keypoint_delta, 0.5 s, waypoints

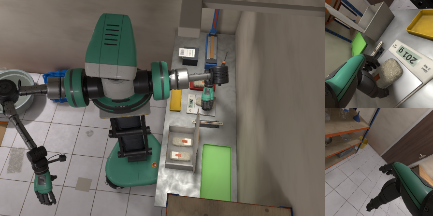R -505 1322 302, 0 100 0, 10 0 -99, 96, tips 15 -12 123, 21 106 124, 4 106 125, -13 107 122, -28 104 102. L 287 1640 946, 18 98 -8, 30 2 95, 71, tips 15 -3 125, 21 -89 125, 4 -90 125, -13 -90 121, -28 -93 108. Base. Camera 1687, 0 87 49, 100 0 0

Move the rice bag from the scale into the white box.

R500500500 L493501504515497500512496491t500500500i500500500m500500500r500500500l500501501 B500500500
